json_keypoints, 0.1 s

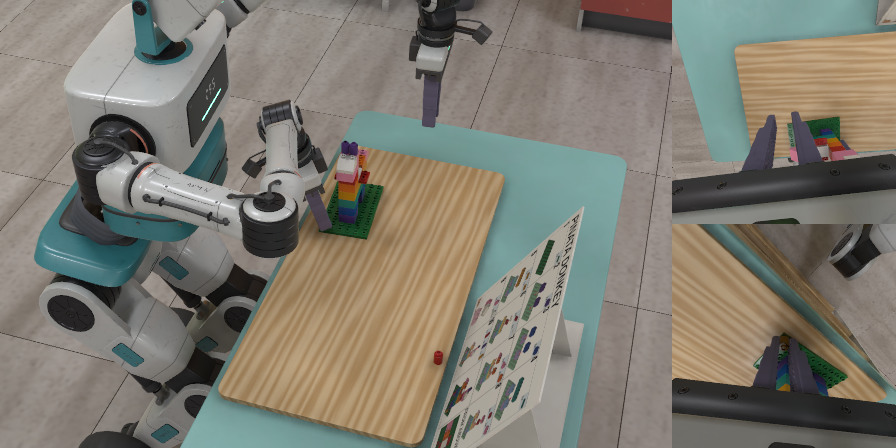R 347 15 40, 24 14 -96, -50 87 0, 14. L 521 165 211, 0 0 -100, 0 -100 0, 24. Base. Camera 733 -1436 1348, -18 73 -66, 97 24 0
{"right": {"points": [317.9, -1.3, 155.1, 355.7, 0.6, 39.9, 338.5, 30.4, 39.9]}, "left": {"points": [521.0, 164.8, 330.5, 521.0, 142.6, 210.5, 521.1, 186.9, 210.5]}, "base": [0.0, 0.0, 0.000]}

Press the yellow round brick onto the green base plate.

{"right": {"points": [318.2, -0.6, 155.3, 354.0, 3.7, 40.0, 340.3, 27.4, 39.9]}, "left": {"points": [521.2, 164.8, 330.5, 521.2, 142.5, 210.6, 521.3, 186.9, 210.5]}, "base": [-0.1, 0.0, 0.000]}
